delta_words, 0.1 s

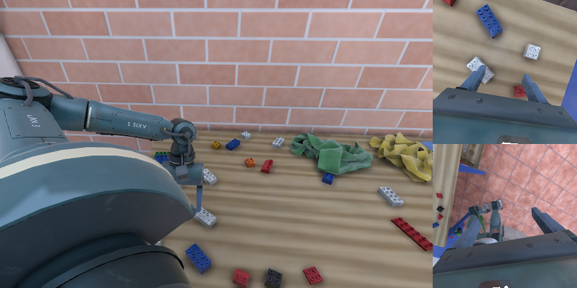R 420 167 -154, 0 100 0, 59 0 -81, 110. L -93 469 384, -3 94 -33, -100 0 7, 79. Base. Head 54 34. Camera 533, 0 57 82, 100 0 0

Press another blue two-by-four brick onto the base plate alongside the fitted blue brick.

R right 0 L right 12 up 1 near 26 cw 10 B500500500
